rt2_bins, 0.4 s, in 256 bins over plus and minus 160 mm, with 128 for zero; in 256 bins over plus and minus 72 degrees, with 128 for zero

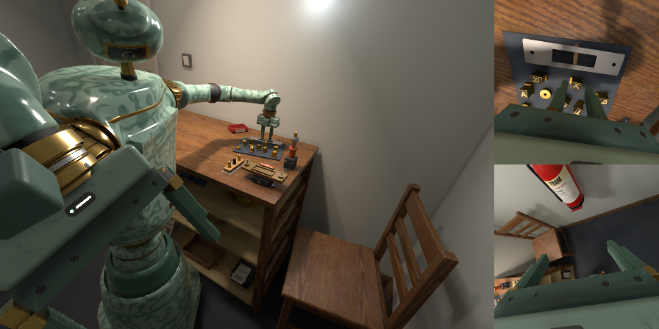R 326 -453 328, 58 -4 -81, -44 -85 -27, 110. L 492 536 62, -1 1 -100, 93 -38 -1, 32. Base. Camera 390 -574 532, 1 86 -50, 100 3 6

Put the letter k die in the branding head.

0 128 128 128 128 128 128 0 127 128 110 128 128 128 180 128 128 128
